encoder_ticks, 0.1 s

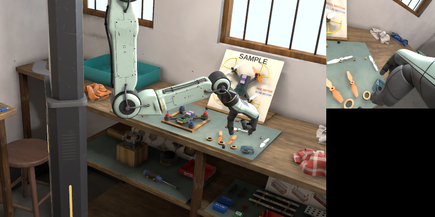R joints 4 -4 112 5 -68 7, 558 11 96, 5 15 -99, 99 -14 3, 37, tips 19 17 149, 20 94 150, 8 52 89, -14 48 80. Torso joints 766. Base. Camera -202 -1378 838, 27 88 -40, 96 -27 6
2094,1997,3317,2103,1277,2123,37,19,17,149,20,94,150,8,52,89,-14,48,80,766,0,0,2048

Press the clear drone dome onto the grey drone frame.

2125,2015,3272,2082,1313,2156,37,19,18,149,19,94,150,8,52,90,-14,48,79,766,0,0,2048
